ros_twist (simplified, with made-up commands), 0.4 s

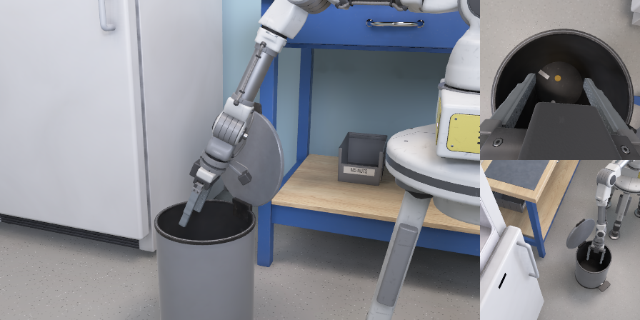R 615 -74 113, 40 2 -91, 5 -100 0, 80. Camera 117 918 607, 33 -89 -31, -94 -35 0

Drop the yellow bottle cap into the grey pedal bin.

twist: {linear: {x: -0.038, y: 0.012, z: 0.172}, angular: {x: -0.01, y: 0.13, z: 0.01}}
gripper: {position: 0.080}
